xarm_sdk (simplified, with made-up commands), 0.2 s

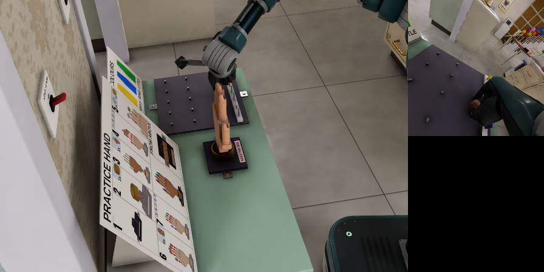R 573 -211 17, 0 0 -100, -1 -100 0, 7, tips 15 31 124, 15 63 125, 7 44 74, -10 40 66, -21 39 59. Base. Camera 527 902 905, 6 -72 -69, -100 -3 -6
arm.set_servo_cartesian([573.4, -211.1, 17.0, 180.0, -0.1, -0.6])
arm.set_gripper_position(63)
arm.move_thumb(15.3, 31.4, 124.1)
arm.move_index(15.2, 63.3, 125.1)
arm.move_middle(6.5, 43.7, 73.7)
arm.move_ring(-9.8, 40.3, 65.6)
arm.move_little(-21.0, 39.4, 59.1)
base.move(0.0, 0.0, 0.0)

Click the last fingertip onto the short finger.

arm.set_servo_cartesian([573.3, -211.1, 17.2, 180.0, -0.1, -0.7])
arm.set_gripper_position(24)
arm.move_thumb(15.3, 33.7, 124.1)
arm.move_index(16.1, 60.2, 125.1)
arm.move_middle(6.5, 43.8, 73.9)
arm.move_ring(-9.9, 40.1, 65.4)
arm.move_little(-20.7, 39.4, 59.1)
base.move(0.1, 0.1, 0.0)
